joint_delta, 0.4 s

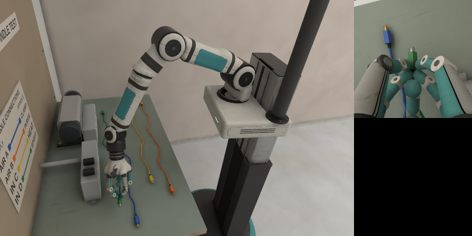R joints -14 60 95 54 33 23, 569 241 80, -4 44 -90, 54 -74 -39, 17, tips 0 -20 147, 19 -6 147, 6 5 143, 12 -17 93, -7 -4 143. Torso joints 863. Base. Camera 479 903 904, -15 -82 -56, -99 14 7

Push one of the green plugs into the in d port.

R494424610298305836497t500500500i501501500m492494494r500500501l509505494
